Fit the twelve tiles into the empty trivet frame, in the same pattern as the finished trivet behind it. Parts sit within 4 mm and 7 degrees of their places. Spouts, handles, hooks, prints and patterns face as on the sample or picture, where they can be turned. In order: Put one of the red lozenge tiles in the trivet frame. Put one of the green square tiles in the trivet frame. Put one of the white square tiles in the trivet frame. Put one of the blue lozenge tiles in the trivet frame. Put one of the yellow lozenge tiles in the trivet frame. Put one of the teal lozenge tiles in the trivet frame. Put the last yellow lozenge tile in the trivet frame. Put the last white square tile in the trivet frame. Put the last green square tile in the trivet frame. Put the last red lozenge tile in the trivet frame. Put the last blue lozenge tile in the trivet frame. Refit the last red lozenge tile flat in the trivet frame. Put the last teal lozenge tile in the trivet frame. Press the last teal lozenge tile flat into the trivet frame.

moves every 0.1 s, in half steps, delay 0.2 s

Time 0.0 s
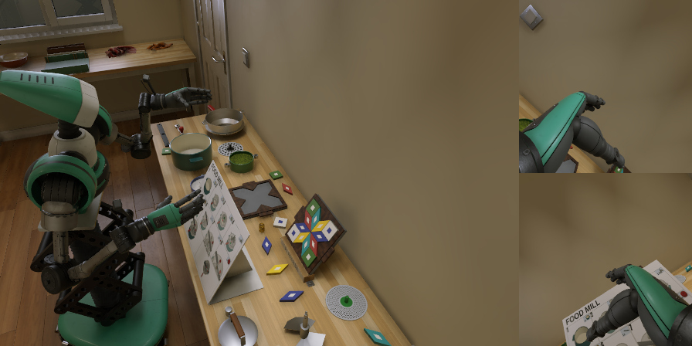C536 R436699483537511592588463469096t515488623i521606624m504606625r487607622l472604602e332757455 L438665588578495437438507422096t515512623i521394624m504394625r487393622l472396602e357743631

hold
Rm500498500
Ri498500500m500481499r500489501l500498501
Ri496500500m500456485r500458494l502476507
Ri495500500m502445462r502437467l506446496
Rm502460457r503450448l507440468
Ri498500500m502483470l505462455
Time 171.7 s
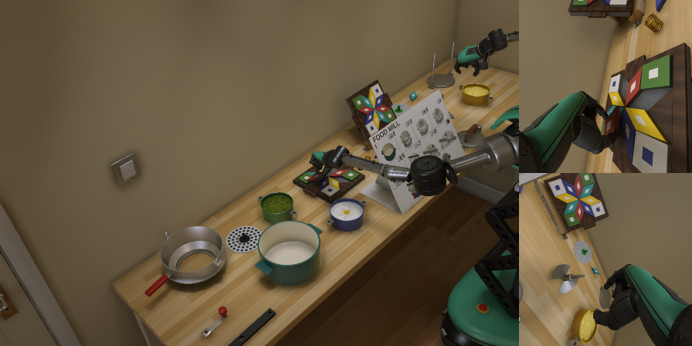C537 R680749716524589538416500554029t515517624i515577625m506544574r490540566l479539560e772710705 L522799635457589513496512401017t515475624i515431626m506455563r490458556l478458551e599740548

L497514497503500500500
L500510500
L500510500
L500508500
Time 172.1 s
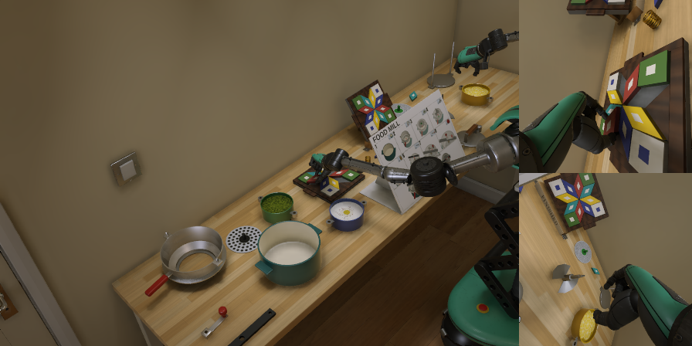C537 R680749716524589538416500554029t515517624i515577625m506544574r490540566l479539560e772710705 L522801635456589514496513401017t515475624i515431626m506455563r490458556l478458551e599742549

L501506501
L503504503t502489497i501510497
Lt500496499i500503499
Lt500501500i500499500
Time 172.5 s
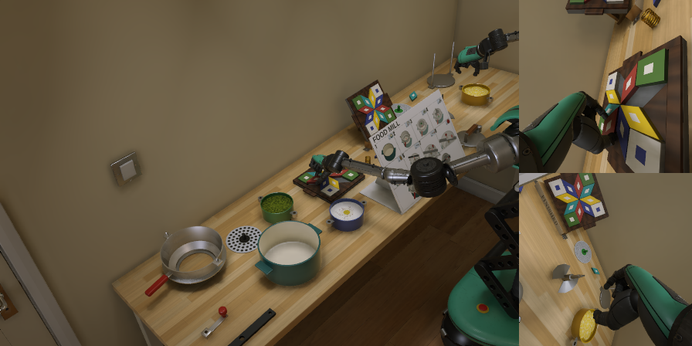C537 R680749716524589538416500554029t515517624i515577625m506544574r490540566l479539560e772710705 L522803635456589514496514401017t515475624i515432626m506455563r490458556l478458551e599742549

Lt500505501i500496501
Lt500506501i500496501
Li500496500
Lt500508501i500495500m500501502r500501501l500501501
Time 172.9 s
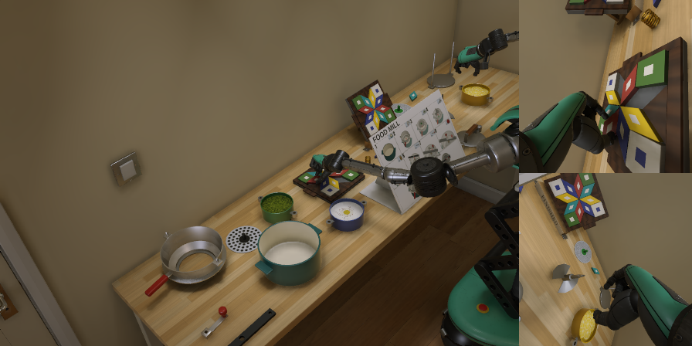C537 R680749716524589538416500554029t515517624i515577625m506544574r490540566l479539560e772710705 L522803635456589514496513401016t514474624i515430626m506455563r490458556l478458551e599742549

L500502500t501507501i500497500m500501505r500503503l500500503
Lt501506500m500500506r500501506l500501504
Lm500500506r500501505
Lt502504500m500500505l501503504
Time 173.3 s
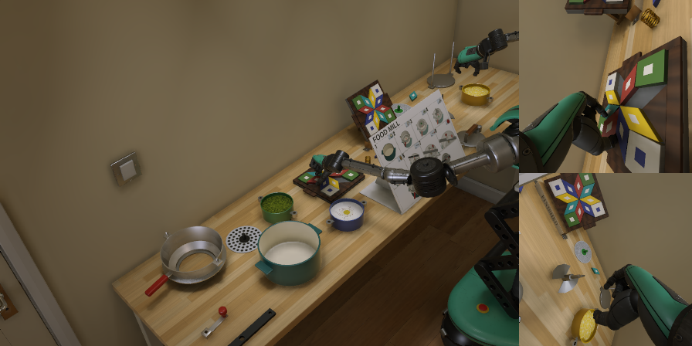C537 R680749716524589538416500554029t515517624i515577625m506544574r490540566l479539560e772710705 L522803635456589514496513401024t514480625i515426626m506456566r490460558l478459553e599742549

R493500498500496500500 L501492499m500501505r500500502l501502503
R486500497500490500500 L501482499t502502500r500500502l501501503
R478502496500482500500 L500470500t501499500r500500502
R469504496500476500500 L499464499t500501500i500497500r500500502
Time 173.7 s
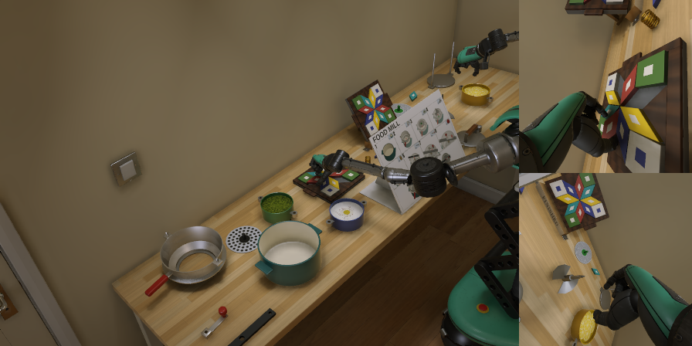C537 R679749716524589538415501552029t515517624i515577625m506544574r490540566l479539560e772710705 L522802635456589514496513401028t516484624i515426626m506456573r490460563l479461558e599742549

R461508496500468500500 L496456496500496500500t499505500i500493500r500500502l500500501
R452512495500464500500 L492450491497494500500t499505500
R448516494500460500500 L481442477497492500500
R448518494501460501500 L469434461497490500500
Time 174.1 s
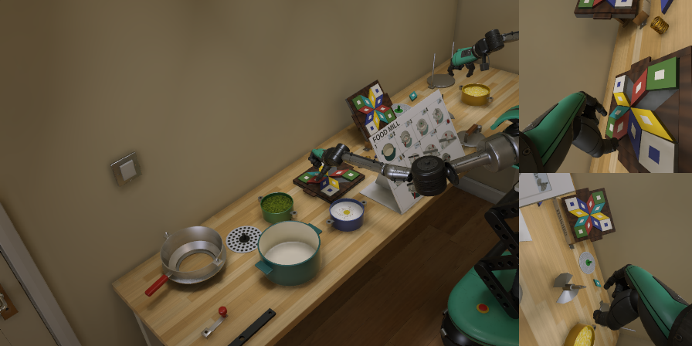C537 R672750716517589542406501535029t515517624i515577625m506544574r490540566l479539560e770711706 L522794634456589513497513401032t515486624i515421626m506456574r490460566l479461559e599740547

R449520492501458501500e486504505 L457432445497488500500e499470487
R449520495499458501500e484500504 L447436434497486500500
R449522495499458501500e481508506 L442442426497486500500
R449524495500460500500e480510508 L441450424497486500500
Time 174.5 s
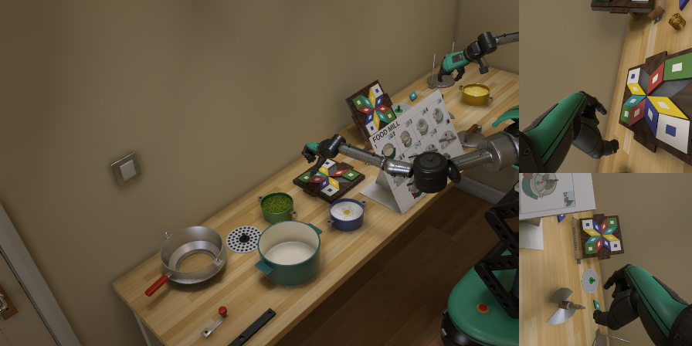C537 R661754714504589545400501507029t515517624i515577625m506544574r490540566l479539560e767712707 L514781626455589508505511401035t515488624i515419626m506456574r490460566l479461560e599735544

R452526495501460501500 L441454421494486500500
R451524497501458501500 L442450420496486501500
R453528497499458501500 L449450419497486500500
R453528497499458501500 L462448418496486498500
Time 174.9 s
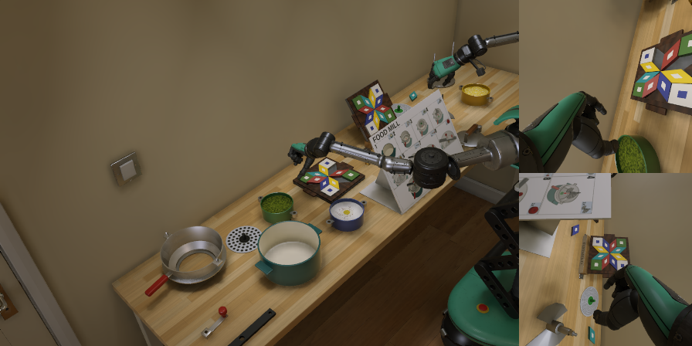C537 R650759713491589545402501478029t515517624i515577625m506544574r490540566l479539560e762713708 L502771610455589501514508401035t515488624i515419626m506456574r490460566l479461560e598731545

R455532495501460501500 L498444433496486498500
R456534497501460501500 L536440456494484500500
R459536497500458500500 L571450489494484500500
R462538497500458500500 L593462518497486500500
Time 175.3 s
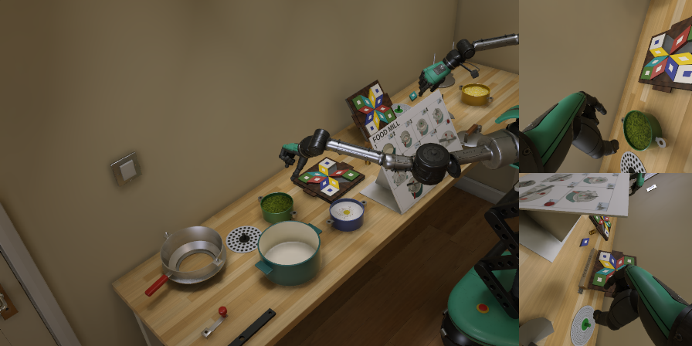C537 R639766712479589540413501451029t515517624i515577625m506544574r490540566l479539560e755717709 L498760595456589494524506403035t515488624i515419626m506456574r490460566l479461560e598727544

R465544500501458501500 L602476539497486500500
R467546500501458501500 L601482548496486498500
R470548500501458501500e455538495 L598486553494486497500
R475550499501460501500e452536492 L594486552497486497500
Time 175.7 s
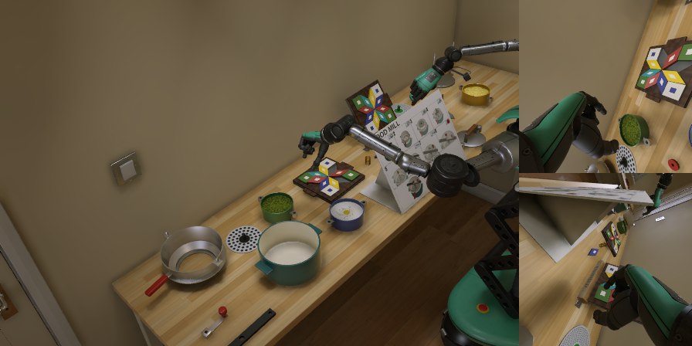C537 R631774712468589531431500428029t515517624i515577625m506544574r490540566l479539560e746724710 L516753598456589487534503406035t515488624i515419626m506456574r490460566l479461560e605725528

R482548501501464501500e459534491 L586490546497488497500
R490542501500468500500 L573492538497490497500
R496536501500474500500 L555498531497492497500
R499526501500480500500 L540498523499494499500
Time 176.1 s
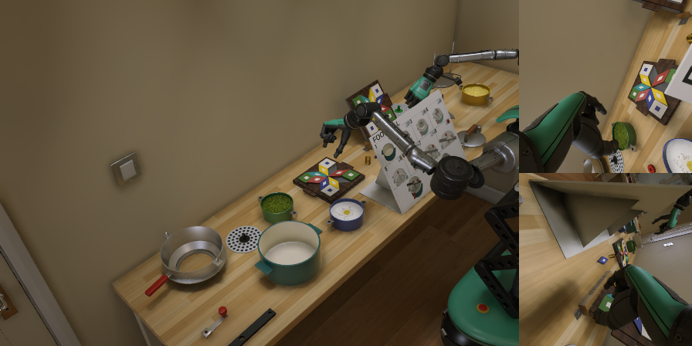C537 R626784711460589521453500412029t515517624i515577625m506544574r490540566l479539560e737732708 L535750608458589481543501410035t515488624i515419626m506456574r490460566l479461560e607725524

L522500512
R500502500
hold
hold
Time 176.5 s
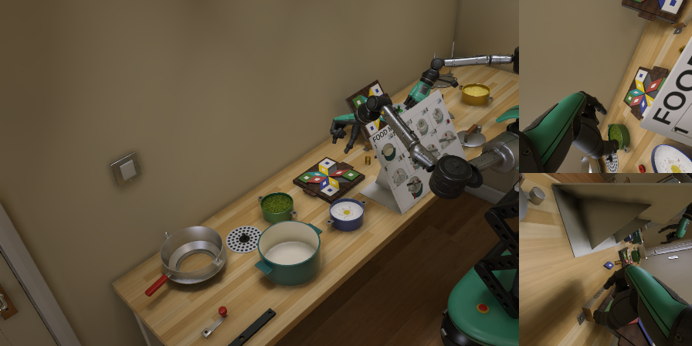C537 R626789711458589516463499407029t515517624i515577625m506544574r490540566l479539560e732736707 L542750612460589479546500411035t515488624i515419626m506456574r490460566l479461560e606725525

B500499504
B500496515
L500498500 B500492530
B500488546
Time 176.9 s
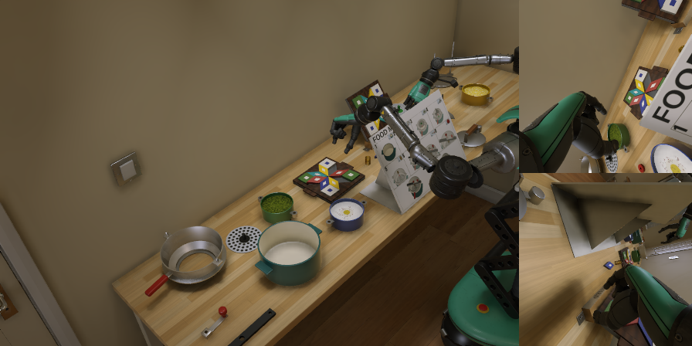C537 R625789711458589516463500407029t515517624i515577625m506544574r490540566l479539560e732736707 L542750610460589479546499411035t515488624i515419626m506456574r490460566l479461560e606725525

B500485559
B501482569
B501481574
B501481574
